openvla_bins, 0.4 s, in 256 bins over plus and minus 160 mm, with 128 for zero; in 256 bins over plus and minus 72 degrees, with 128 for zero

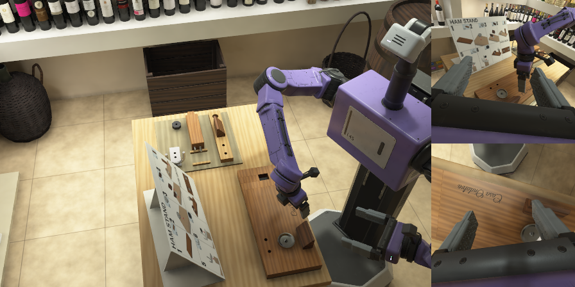R 260 200 1427, 26 52 81, 59 58 -56, 88. L 354 215 1115, -83 -25 50, 53 -64 56, 94. Camera 1311, -1 -68 -73

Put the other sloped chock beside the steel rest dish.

89 75 178 127 90 87 239 128 128 128 128 128 128 255
